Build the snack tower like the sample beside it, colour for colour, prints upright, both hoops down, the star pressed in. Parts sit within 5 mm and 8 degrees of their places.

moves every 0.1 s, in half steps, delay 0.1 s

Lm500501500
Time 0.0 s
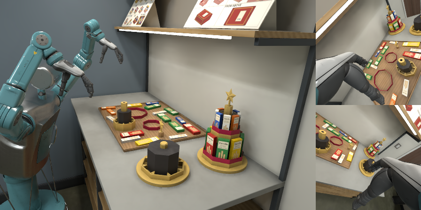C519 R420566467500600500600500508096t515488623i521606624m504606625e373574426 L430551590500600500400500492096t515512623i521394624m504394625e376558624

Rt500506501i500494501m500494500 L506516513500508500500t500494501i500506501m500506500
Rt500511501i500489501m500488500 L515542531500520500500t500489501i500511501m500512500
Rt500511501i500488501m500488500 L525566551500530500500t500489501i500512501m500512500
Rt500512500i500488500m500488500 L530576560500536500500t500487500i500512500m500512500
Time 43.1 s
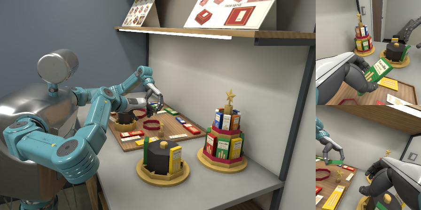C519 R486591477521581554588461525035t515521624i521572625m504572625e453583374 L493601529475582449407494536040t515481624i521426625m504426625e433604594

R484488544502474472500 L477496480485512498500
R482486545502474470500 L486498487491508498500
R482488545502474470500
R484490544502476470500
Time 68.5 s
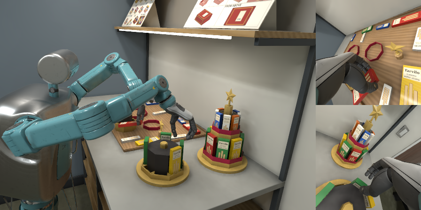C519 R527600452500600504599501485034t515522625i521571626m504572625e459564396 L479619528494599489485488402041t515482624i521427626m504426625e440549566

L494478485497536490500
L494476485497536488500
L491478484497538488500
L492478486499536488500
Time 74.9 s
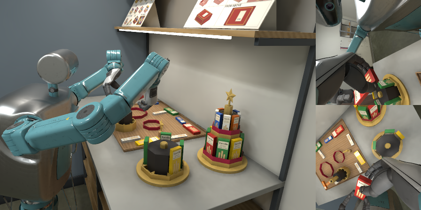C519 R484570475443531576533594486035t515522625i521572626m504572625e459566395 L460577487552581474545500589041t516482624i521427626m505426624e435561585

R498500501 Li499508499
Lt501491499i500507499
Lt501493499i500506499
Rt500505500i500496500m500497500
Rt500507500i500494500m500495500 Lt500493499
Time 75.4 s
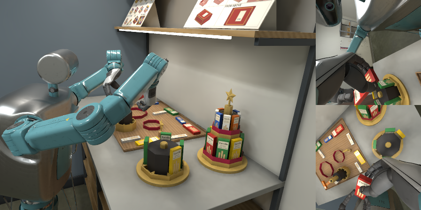C519 R483570475443531576533594486035t515522625i521572626m504572625e459566394 L460577487552581474545500589041t516482625i521427626m505426624e435561585

Ri500494500m500495500
Rt500506500i500493500m500495500
Rt500505500i500493500m500495500
Rt500504500i500493500m500495500
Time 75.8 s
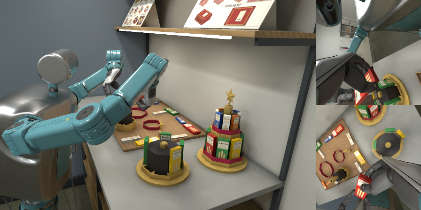C519 R483570475443531576533594486022t515529625i521565626m504567625e459566394 L460577487552581474545500589041t516483625i521427626m505426624e435561585

Rt500505500i500493500m500495500
Rt500500499i500498499m500495500
Rm500495500
Rt500500499m500495500 Lt500491499
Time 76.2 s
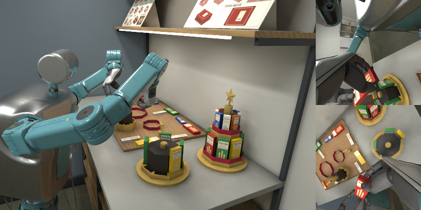C519 R483570475443531576533594486013t515531625i522560626m504561625e459566394 L460577487552581474545500589041t516483625i521427626m505426624e435561585

Rt500504499i499496499m500500499 Lt500490499i500507499
Rt501509498i499494499m500500499 Lt501489498i500508498
Rt501513497i499492498m500499498 Lt500492499i500506499m500501500
Rt501513497m500497499
Ri500492497
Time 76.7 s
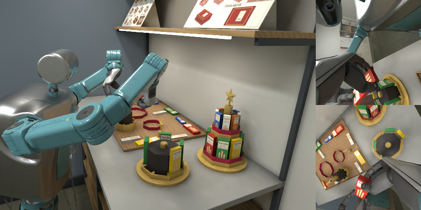C519 R483570475443531576533594486012t515532624i521558626m504559625e459566394 L460577487552581474545500589041t516483624i521427626m505426624e435561585

Rt501511497i500491497 Lt501490499i499507499m500502500
Rt501510497
Lt501489498i499508498
Lt501491499i500507499
Lt500492499i500506499
Lt500496500i500503500m500501500
R500498500 L500498500t500499500i499500500m500501500
R500496500 L500496500t500501500i500499500m500499500
Lt500501500i500498500m500498500
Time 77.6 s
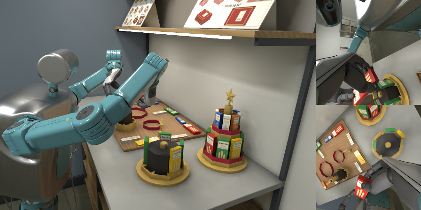C519 R483570475443531576533594486011t515532624i522558626m504559625e459566394 L460577487552581474545500589043t515484625i521425626m505425625e435561585

R508498493501500498500 L493490504t500502500i500498500m500497500
R525498480502498491500 L483476511499498502500t500503500i500497500m500497500
R531502470501494481500e494494487 L485480519498492507500t500508500i500491500m500492500e481490512
R520510469502490470500 L500502523496486514500t500506500e480500518
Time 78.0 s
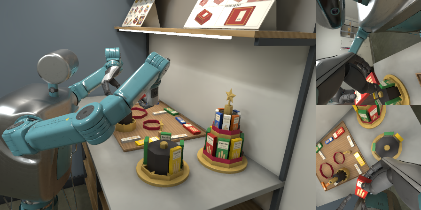C519 R487570472443533575537592487011t514532624i522558625m504559625e459566394 L458574488552581474544501590049t515486625i521423626m505422625e434561586

R509516468502488466500 L516524525495482518500
R505522469502486464500 L524538524496478520500i500498499
R504522470504486463500 L528544523496478522500
R500520471504484463500 L529546521496478522500
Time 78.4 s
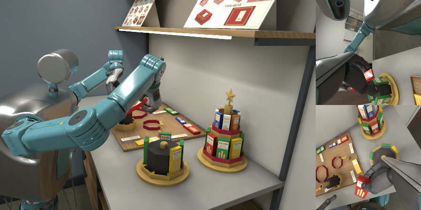C519 R489574466446546571560580493011t514532624i522558625m504559625e457567387 L461580494544587478530509595061t515491625i521415626m505416625e431563590

R500522471502482466500 L531546520497476520500
R500522471501482466500 L531548520499476517500
R500522471501480466500 L531548520499476519500
R500522471501478466500 L531548520499476519500
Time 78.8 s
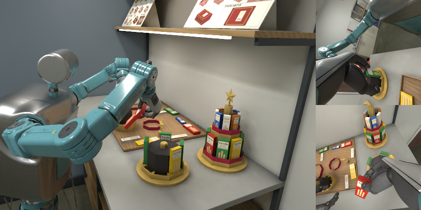C519 R489579459451558565578562503011t514532624i522558625m504559625e454572378 L467590498534592483512514598061t515491625i521415625m505416625e430568593

R500522473501478466500 L531548520499476517500e496512507
R500522473499478469500e479518464 L531548520501476516500e497508509
R500522471499476469500 L531546520501476516500e497506505
R500522471499476469500 L531548520501474518500e503510503
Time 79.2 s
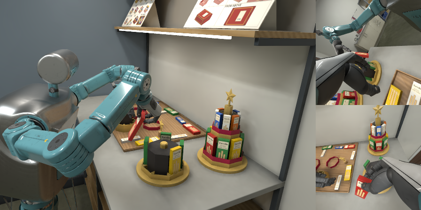C519 R489584453456569557589542517011t514532624i522558625m504559625e450576371 L473600502524596488493514599061t515491625i521415625m505416625e430571594

R500524473498476471500 L532550522503474518500
R500524473498474471500 L532548522503474516500
R500524471498472471500 L531550520505476515500
R500522471496472472500t503511497 L531550520505476515500
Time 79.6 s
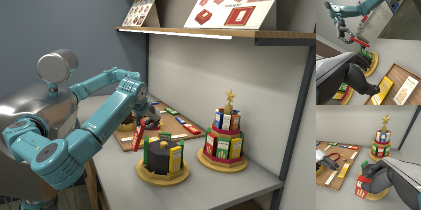C519 R489589447463579549592522534011t514532624i522558625m504559625e446580365 L479610507514599493473511596061t515491625i521415625m505416625e431573594

R500524473495472474500 L528550519504476513500
R501524477495472474500 L528548517504476513500
R504526480495472476500 L525546515505480511500e510504493
R508524483496474480500 L520546513505482509500e508502493
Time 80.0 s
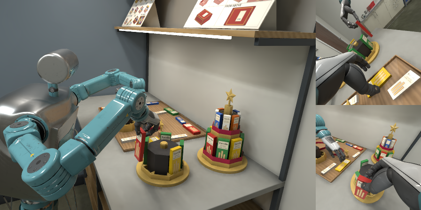C519 R490595441470587539586507551011t515532624i522558626m504559625e442585361 L485621511504600498456504590061t515491625i521415625m505416625e433576593

R515524494496482487500 L515542510504488505500e508504493
R524524510498490492500 L506538505503494503500
R523522516499496496500 L502528501
L500514500
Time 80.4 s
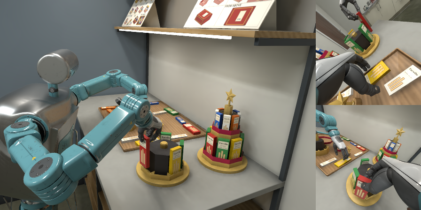C519 R494600441474591533579501561011t515532624i522558626m504559625e443588361 L487630513500600500449500586061t515491625i521415625m505416625e434577592

hold
hold
hold
R506502500504502499500
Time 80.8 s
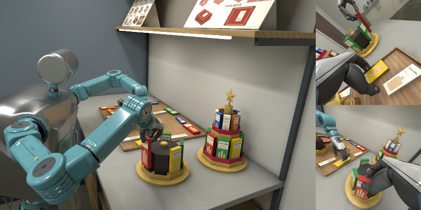C519 R494601441474591533579500561011t515532624i522558626m504559625e444588362 L487630513500600501450500586061t515491625i521415625m505416625e435577592

R511506501507502496500
R511510501
R505514503
R503510503
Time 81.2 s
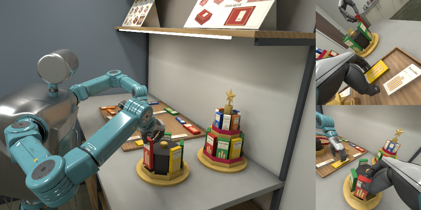C519 R496602441476590536580497560011t515532624i522558626m504559625e443590361 L487630513500600501450500586061t515491625i521415625m505416625e435577592

R501504502
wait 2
R501502502501500502500t501510498i499491497
R501504502
R501506502
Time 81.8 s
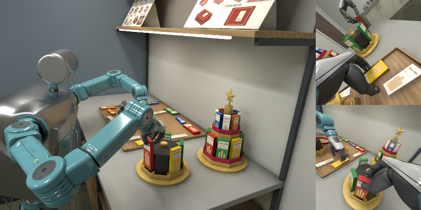C519 R496603442476590536580497560011t515532624i522558626m504559625e443591362 L487630513500600500450500586061t515491625i521415625m505416625e435577592

R500506500
R500510500
R500516500
hold
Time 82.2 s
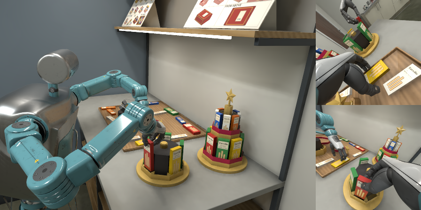C519 R496605442475590537580497560011t515532625i521557626m504559625e443591361 L487630513500600500450500586061t515491625i521415625m505416625e435577592

hold
R500500500
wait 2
R502506501501500502500
R505512503499502502500
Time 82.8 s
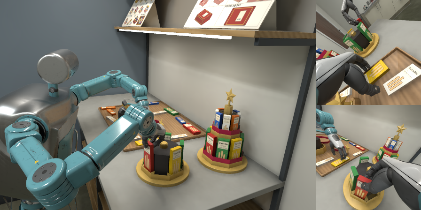C519 R496607442475590537580498560011t515532625i521557626m504559625e443592361 L487630513500600500450500586061t515491625i521415625m505416625e435577592

R505516503497502503500
R505514503497500503500
R502510501
hold
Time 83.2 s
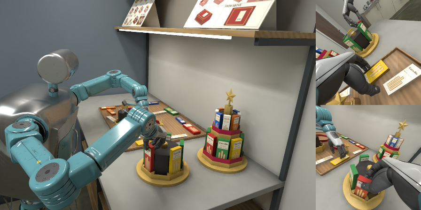C519 R497610443473590535580500560011t515532625i521557626m504559625e444593362 L487630513500600500450500586061t515491625i521415625m505416625e435577592

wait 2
R500498500t501506498i499495498m500499499
Rt501500500i500499500m500499500
R500496500t500499500i500501500m500501500
R500496500t500499500i500502500m500502500
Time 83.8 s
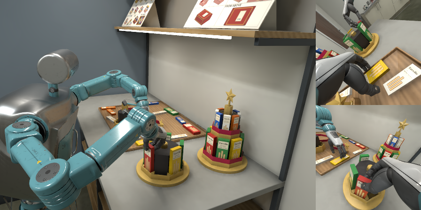C519 R497610443473590535580500560012t515531625i521558626m504559625e444593362 L487630513500600500450500586061t515491625i521415625m505416625e435577592

R500492500t500498500i500502500m500503500
R500486500t500497500i500503500m500503500
R500468500t500493500i500509500m500508500e503480503
R500450500t500492500i500512500m500510500
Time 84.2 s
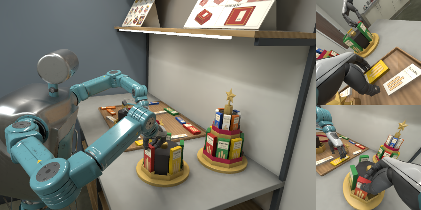C519 R497608443473590535580500560017t515529625i521560626m504562625e444592362 L487630513500600500450500586061t515491625i521415625m505416625e435577592

R500438500
R501436502t500497499
R500436500i500501500
R498442501
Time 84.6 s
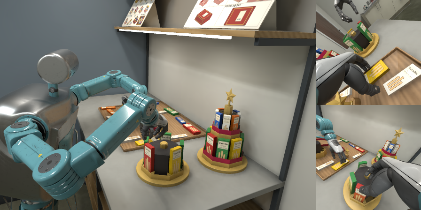C519 R498596443473590535580500560035t515521625i521572626m504571625e446586365 L487630513500600501450500586061t515491625i521415625m505416625e435577592

R500462500
Rt500501500
R500500500
hold
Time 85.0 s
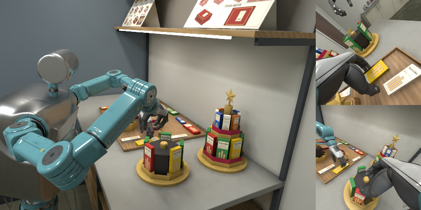C519 R497588443473590535580500560035t515521624i521572626m504572625e448583367 L487630513500600500450500586061t515491625i521415625m505416625e435577592

hold
L508484506
L515474508
L512492507
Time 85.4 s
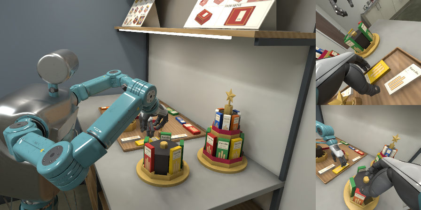C519 R497588443473590535580500560034t515522624i521572626m504572625e448583367 L489628514500600500450500586061t515491625i521415625m505416625e435577592

L505520503
L501522502
hold
hold
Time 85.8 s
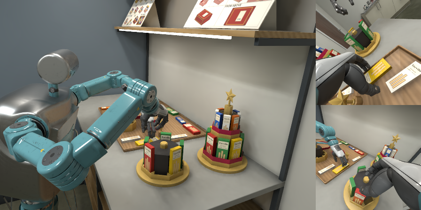C519 R497588443473590535580500560034t515522624i521572626m504572625e448583367 L490630514500600500450500586061t515491625i521415625m505416625e435578592

hold
hold
L507506488505500503500
L511512480508500506500
L511520480508500506500
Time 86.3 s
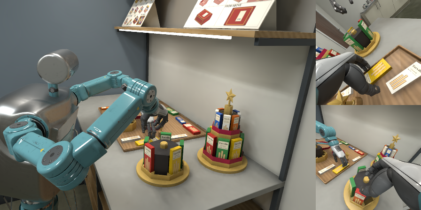C519 R497588443473590535580500560034t515522624i521572626m504572625e448583367 L490631513499600503450497586061t515491625i521415625m505416625e436578591

L505522490506500505500
L499516502
L495508510
L490502515
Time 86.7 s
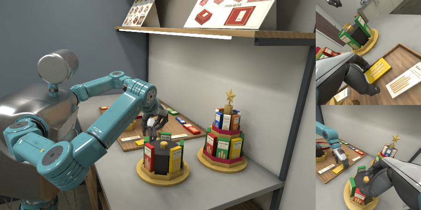C519 R497588443473590535580500560034t515522624i521572626m504572625e448583367 L491635512496600506450493586061t515491625i521415625m505416625e440578587

L487502520
L489500520m499500500e484496515
L492498515
L495490506
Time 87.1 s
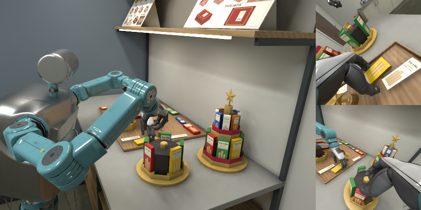C519 R497588443473590535580500560034t515522624i521572626m504572625e448583367 L489635515496600506450493586061t515491625i521415625m504415625e437579591

L502482499499500498500
L506480492494500495500
L509484489489500493500
L506492492490500495500
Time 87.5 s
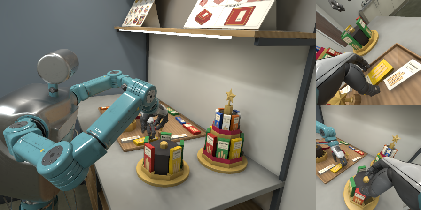C519 R497588443473590535580500560034t515522624i521572626m504572625e448583367 L489632515498600503450496586061t515491625i521415625m504415625e436578591

hold
hold
L499512502500494500500
L495526506500486500500
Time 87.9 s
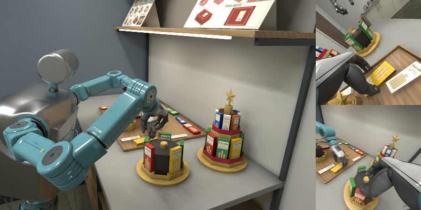C519 R497588443473590535580500560034t515522624i521572626m504572625e448583367 L490631514500600500449500586061t515491625i521415625m504415625e435578592

L495536504
L499536502500496500500
L500524500
L500508500
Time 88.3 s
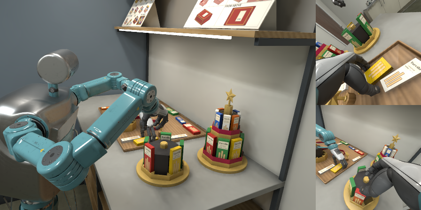C519 R497588443473590535580500560034t515522624i521572626m504572625e448583367 L489638515500600500444500583061t515491625i521415625m504415625e435581593

hold
L500500500
hold
Lt500496499i500506500m500505500
hold
Lt500496500
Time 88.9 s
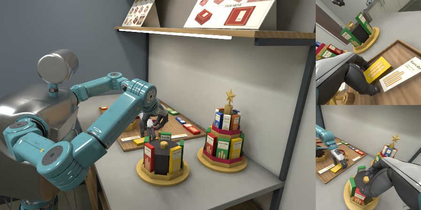C519 R497588443473590535580500560034t515522624i521572626m504572625e448583367 L489638515500600500444500583057t515490624i521418625m504418625e435581593

Lt500495500i500505500m500505500
Li500505500m500505500
Lt500496500
Lt500496500i500504500m500505500
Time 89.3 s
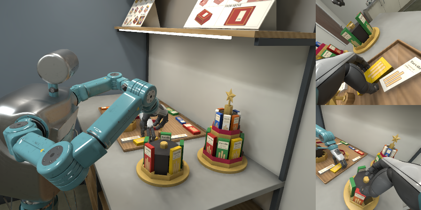C519 R497588443473590535580500560034t515522624i521572626m504572625e448583367 L489638515500600500444500583046t516484624i521424625m504424625e435581593

Lt499496500i500504500m500505500
Lt499500500i500499500m501500500
Lt500496500i500501500
Lt501491499i500504499m500501499
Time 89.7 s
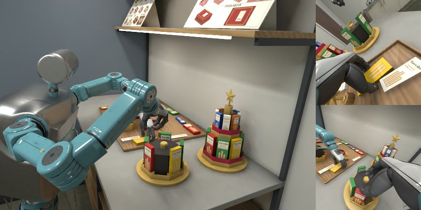C519 R497588443473590535580500560034t515522624i521572626m504572625e448583367 L489638515500600500444500583044t515484624i521425625m504425625e435581593

Lt501489498i500506499m500503499
Lt501491499m500504499
Lt501490499i500507499m500505499
hold
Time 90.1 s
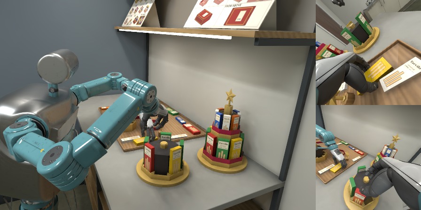C519 R497588443473590535580500560034t515522624i521572626m504572625e448583367 L489638515500600500444500583041t516481624i521426625m504425625e435581593

Li500507499
hold
R501498502501502502500 L500496500
R499494511500508508500 L499474498499502498500e498484499
R497490520500514513500 L496448493499504496500e494474500
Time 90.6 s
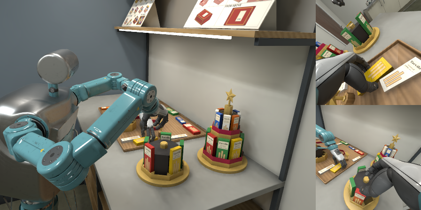C519 R497588443473590535580501559034t515522624i521572626m504572625e448583367 L489638515500600500444500583041t516482624i521426625m504426625e435581593

R498486528499520519500 L486432481499512488500e492474500
R495484533499526523500 L478428469499522482500e494480500
R496484537497528526500 L476434461498528478500e492480502
R494482537497526526500 L475438457497528476500e495476497
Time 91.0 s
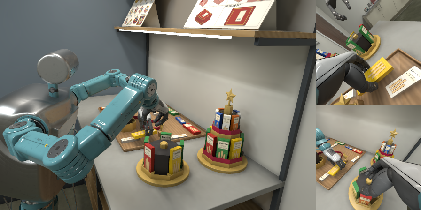C519 R497585448467586539587512548034t515522624i521572626m504572625e451579371 L487626511508600499452505588041t516482624i521426625m504426625e433576593

R494482537497526526500 L473442458498528473500
R495480539495526526500 L473444458502528472500
R497482538494526529500 L473446458503528474500
R496482537494524529500 L473446458505528474500
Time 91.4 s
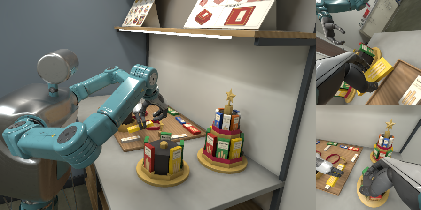C519 R495581456459580544591530530034t515522624i521572626m504572625e454573378 L482613502526596495473512595041t516482624i521426625m504426625e433571592

R496482537494524529500 L474446460505528474500
R494482537494524529500 L475446459507528473500
R495482539492524529500 L475448457507526473500
R494484537492522529500e507466552 L475448457509524472500e505464476
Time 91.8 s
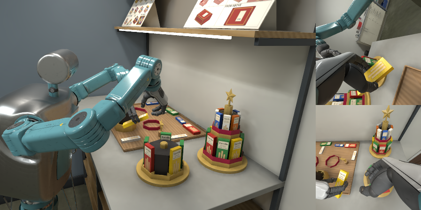C519 R494577465451572549585551512034t515522624i521572626m504572625e457567388 L477601493543590491495512599041t516482624i521426625m504426625e434567589

R492484538491520528500 L477450463509522474500e501462477
R490484538491520528500 L478456467508520477500
R488490537491518528500 L483464472507518481500
R485498534493516525500 L487470477506514486500
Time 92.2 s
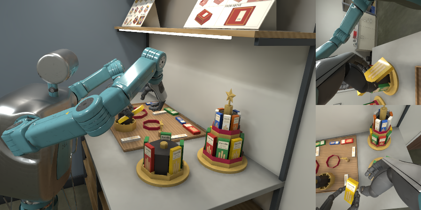C519 R492573473444564553573568496034t515522624i521572626m504572625e459561399 L473591485558581489513505599041t516482624i521426625m504426625e435559584

R476512524494510516500 L492482486503508491500
R467522514497504509500
R477518507
R492506502
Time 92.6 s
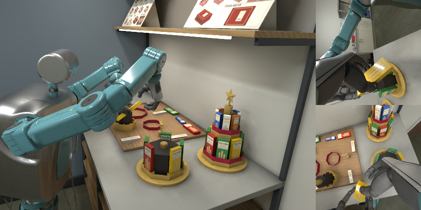C519 R487575478440558555563576487034t515522624i521572626m504572625e460561403 L471586482563577487520500598041t516482624i521426625m504426625e435557581

hold
L500500500
hold
R494506502t500504500i500493500m500495500
R485516505
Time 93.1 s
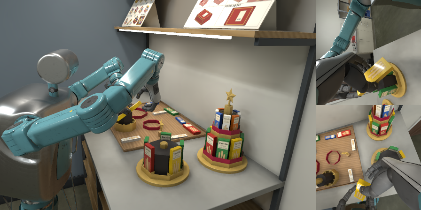C519 R486576478440558555563577487034t515522624i521572626m504572625e460562403 L471586482563577487520501598041t516482624i521426625m504426625e435557581

R478522504500498500500t500504500i500493499m500495500
R482518503t500504500i500493499m500495500
R490510501i500494500m500495500
R496504501t500504500m500495500
